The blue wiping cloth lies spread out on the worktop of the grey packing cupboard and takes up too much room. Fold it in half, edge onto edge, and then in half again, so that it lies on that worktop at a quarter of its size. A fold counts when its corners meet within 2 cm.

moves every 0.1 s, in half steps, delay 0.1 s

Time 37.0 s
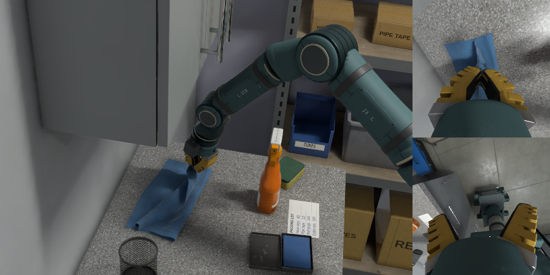C536 R678703549500600500595500469087e708610483 L504746561482596522569528433000e564642515

L456522550515524516500
L462524543514520514500
L470522534511516511500
L480520526506510508500
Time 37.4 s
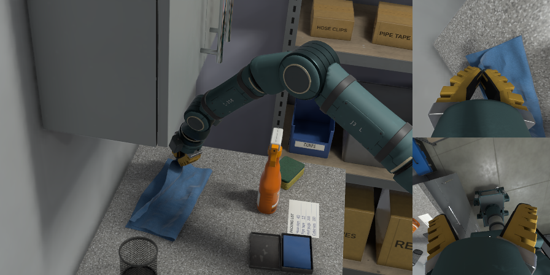C536 R678703549500600500595500469087e708610483 L495750572477591534553541426000e557651514

L488516517
L496510511501502502500
L497504505
hold
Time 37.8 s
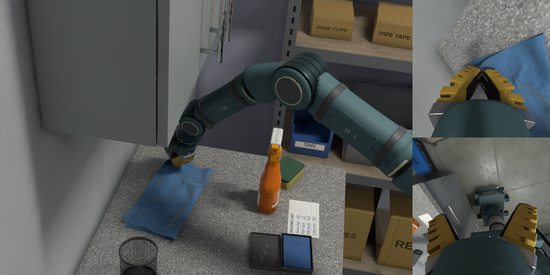C536 R678703549500600500595500469087e708610483 L492753576475589538548545425000e554657515

L500502500
hold
hold
hold
L494512512499500498500
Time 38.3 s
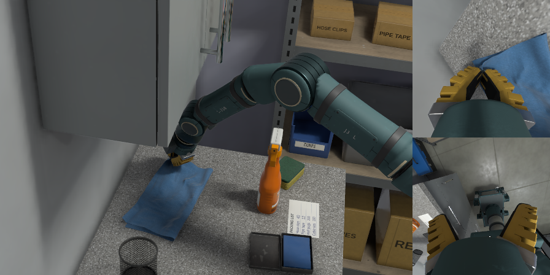C536 R678703549500600500595500469087e708610483 L492754576475589538548545425000e554657515

L489522521499502498500
L487526526499502498500
L488518520499500498525
L494510512
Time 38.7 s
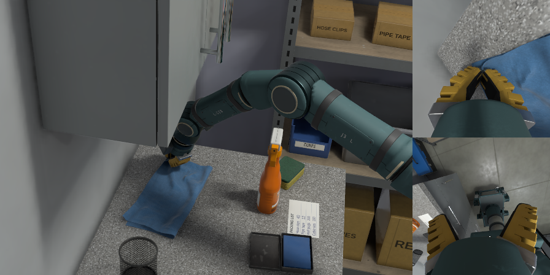C536 R678703549500600500595500469087e708610483 L490758580477590538548544424000e553663517

hold
hold
hold
hold
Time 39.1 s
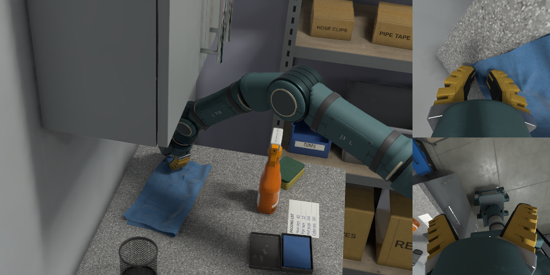C536 R678703549500600500595500469087e708610483 L489758581477590537548544424027e553666518

hold
L496498508
L493496513
L492492516
L493490513
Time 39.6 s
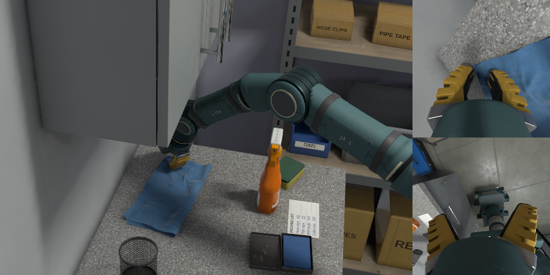C536 R678703549500600500595500469087e708610483 L489758582477590537548544424027e554667519

L492494516
L489502519
L489512524
L490514523
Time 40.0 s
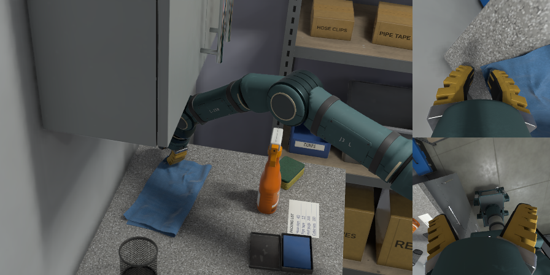C536 R678703549500600500595500469087e708610483 L487757586477590537548544424027e554671520

L494502515
L498484504
L502474496
L504468489
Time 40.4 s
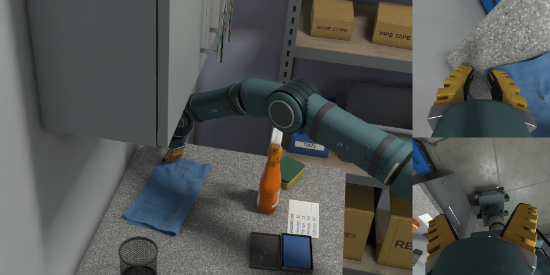C536 R678703549500600500595500469087e708610483 L485757589477590537548544424027e554675522

L506470485
L508476484
L507484487e510468497
L507490489
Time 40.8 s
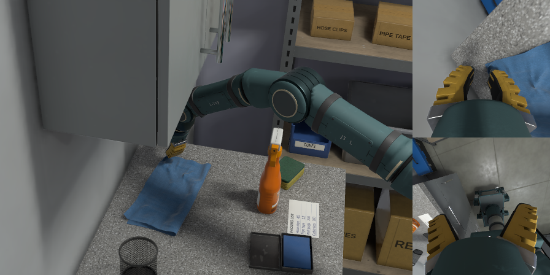C536 R678703549500600500595500469087e708610483 L486751586477590537548544424027e555667520

L503494495
hold
hold
L491500476495492497500
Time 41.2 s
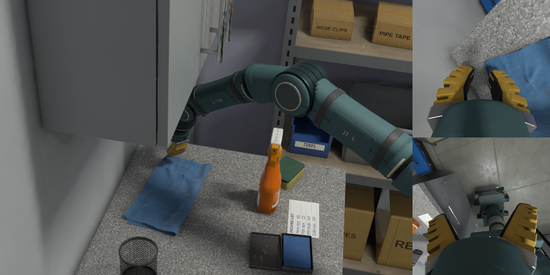C536 R678703549500600500595500469087e708610483 L487750585477590537548544424027e556664520

L483498450490482490500
L475498426489474486500
L473498417488472484500
L470498414486470483500
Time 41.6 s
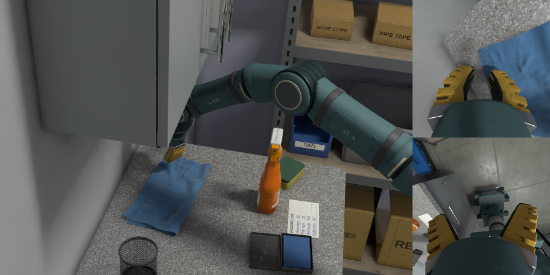C536 R678703549500600500595500469087e708610483 L484750576478593530558537428027e555663519

L471498416486470483500
L471500416486470483500
L470500414486470483500
L470502417486470483500
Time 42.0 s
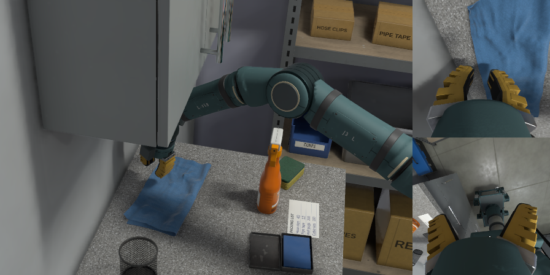C536 R678703549500600500595500469087e708610483 L478749558485597517577522440027e552662514

L469504415485470484500
L470506420485472484500
L469508422488472484500
L476510437491480489500
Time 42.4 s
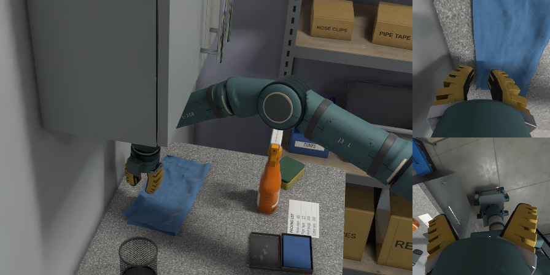C536 R678703549500600500595500469087e708610483 L472750540494600505590507456027e547668509

L481510454495490494500
L491504476498496497500
L497502490
L499500498
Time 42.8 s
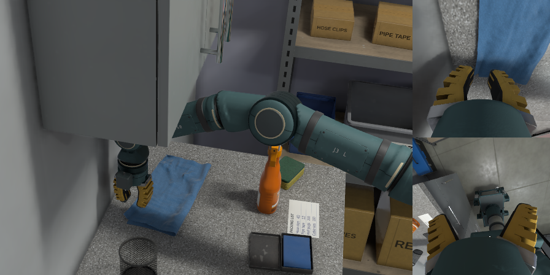C536 R678703549500600500595500469087e708610483 L468751530500600500594500465027e543673505

hold
hold
L500500500
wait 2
L495514497
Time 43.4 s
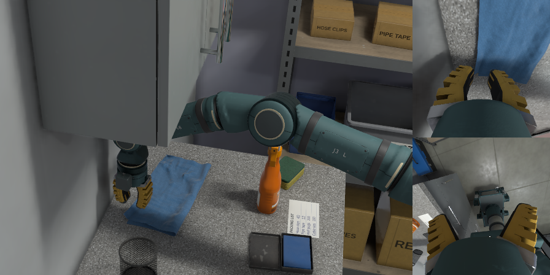C536 R678703549500600500595500469087e708610483 L468752530500600500594500465027e543673505

L491528492
L489538489
L490536490
L495530494
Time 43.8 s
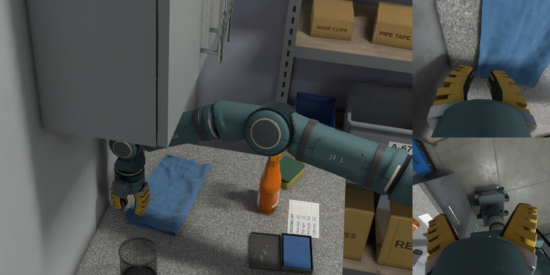C536 R678703549500600500595500469087e708610483 L466757528500600500594500465027e542678504

L499522498
L500514500
hold
hold
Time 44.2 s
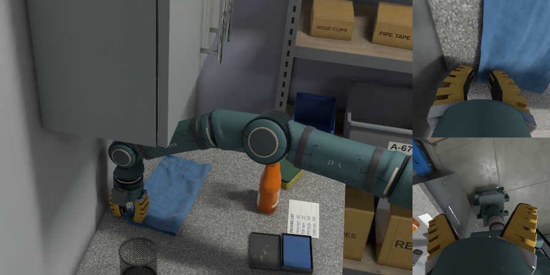C536 R678703549500600500595500469087e708610483 L466761528500600500594500465027e541683503

L500500500500500500473
hold
hold
hold
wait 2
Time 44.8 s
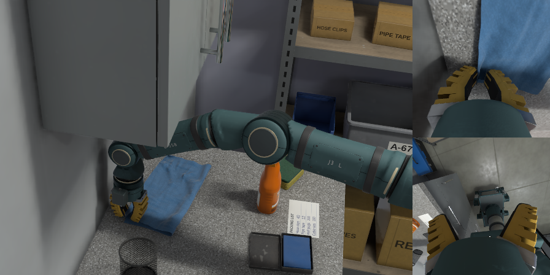C536 R678703549500600500595500469087e708610483 L466761528500600500594500465003e541683503

hold
hold
hold
L500494497
L505490493
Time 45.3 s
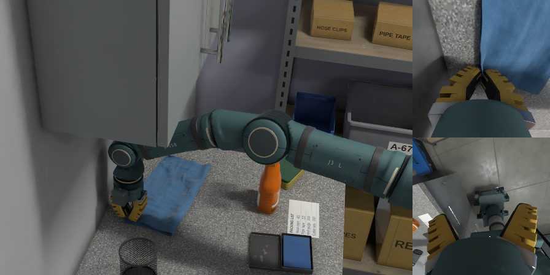C536 R678703549500600500595500469087e708610483 L466761528500600500594500465001e541683503

L508490488
L512494486
L512498486
L513500487
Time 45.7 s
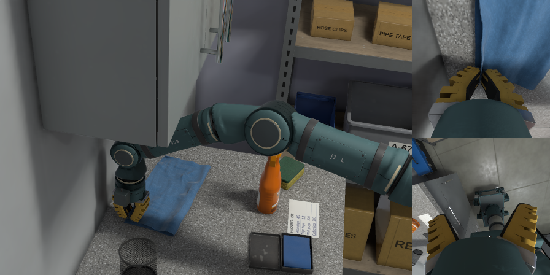C536 R678703549500600500595500469087e708610483 L467759525500600500594500465001e541677503

L510500487
L507500489
hold
hold
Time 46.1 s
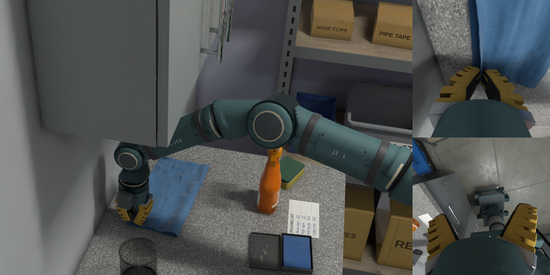C536 R678703549500600500595500469087e708610483 L469760523500600500594500465001e542673503

hold
L507504492
L513506484500500500522
L510506487
hold
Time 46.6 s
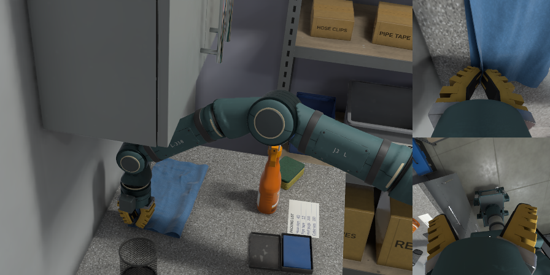C536 R678703549500600500595500469087e708610483 L471760521500600500594500465001e542671503

hold
hold
hold
hold
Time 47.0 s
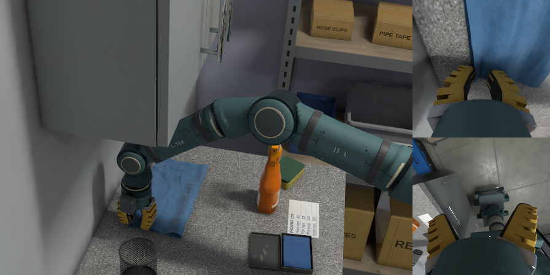C536 R678703549500600500595500469087e708610483 L471761521500600500594500465024e542670503

L494498502
L488496504
L485492504
L487490503
L485496504
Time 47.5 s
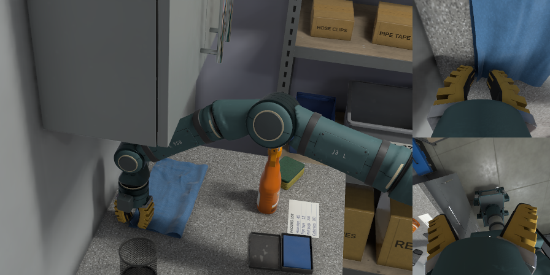C536 R678703549500600500595500469087e708610483 L469760522500600500594500465024e542672502

L482502506
L479510506
L481514505
L487502503
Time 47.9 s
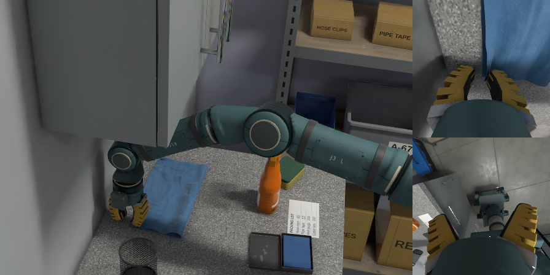C536 R678703549500600500595500469087e708610483 L465760523500600500594500465024e540678501

L497484502
L505470503
L512464506
L516466508
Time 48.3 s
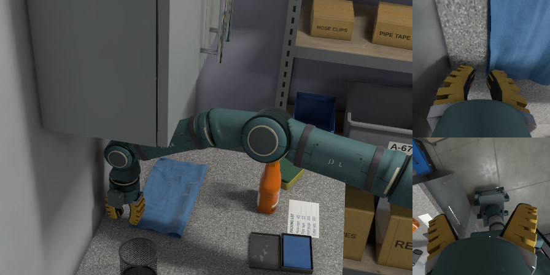C536 R678703549500600500595500469087e708610483 L464758523500600500594500465024e540679501

L518472506
L515480506e514470514
L511486504
L505492503
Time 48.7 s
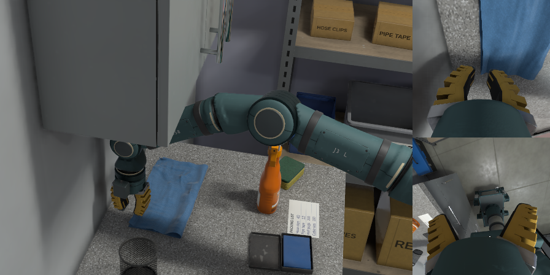C536 R678703549500600500595500469087e708610483 L467752524500600500594500465024e543670503

hold
hold
hold
L507500515498516504488
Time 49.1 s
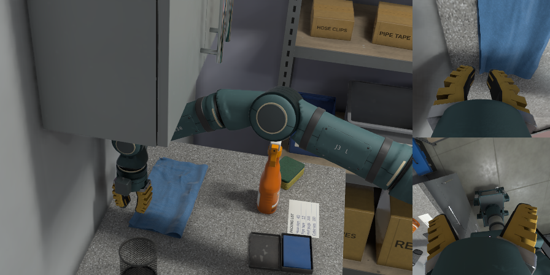C536 R678703549500600500595500469087e708610483 L468751525500600500594500465024e543669504

L512500528496530508500
L517498538495538509500
L516498536495538509500
L514498534495538509500
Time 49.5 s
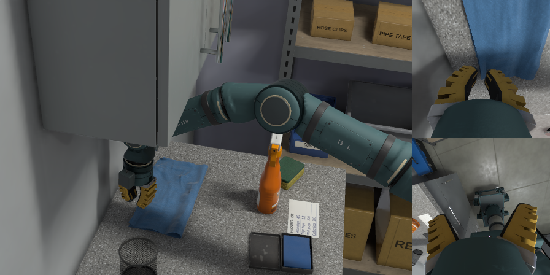C536 R678703549500600500595500469087e708610483 L471750530495600498585503447015e545667507

L514500534495538509500
L513498536496536511500
L514498537496536511500
L513500536495538509500
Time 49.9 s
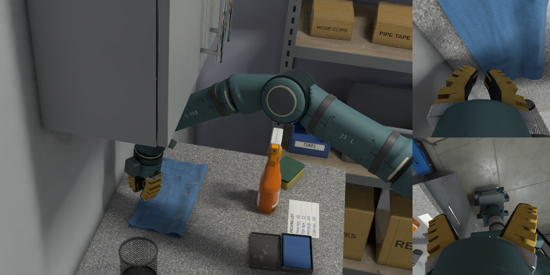C536 R678703549500600500595500469087e708610483 L473750538487599497567507426015e549663511

L513500536495538509500
L511500537495538509500
L511500537496536511500
L509500537496536511500
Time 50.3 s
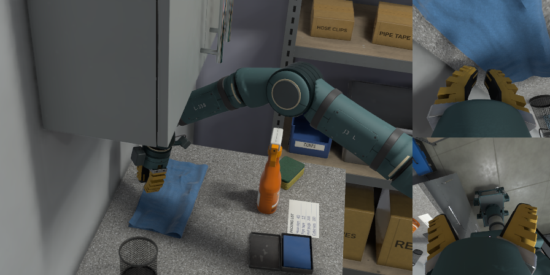C536 R678703549500600500595500469087e708610483 L476750545479598498544507410015e552661514

L509500537495536509500
L506500536495538509500
L507502538495538509500
L506502536496536511500
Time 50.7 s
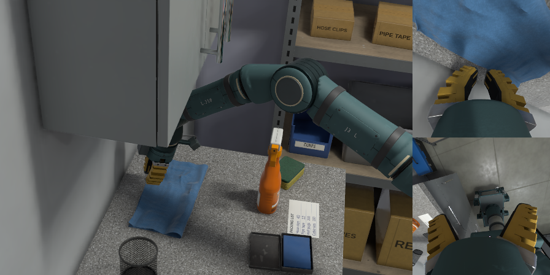C536 R678703549500600500595500469087e708610483 L478750553472596501518506402015e554660517

L507502538496538511500
L504502535495538509500
L506502536495536509500
L504502535496532508500
